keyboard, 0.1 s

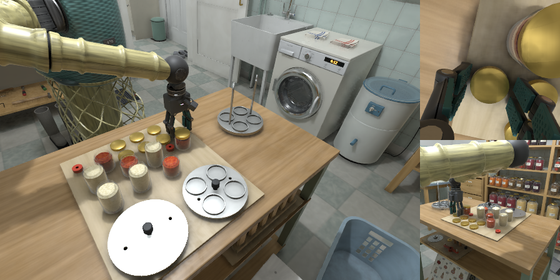R -101 530 684, 0 100 0, -78 0 -63, 60. Base. Camera 565, 2 65 76, 100 -3 0

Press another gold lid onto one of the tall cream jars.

-
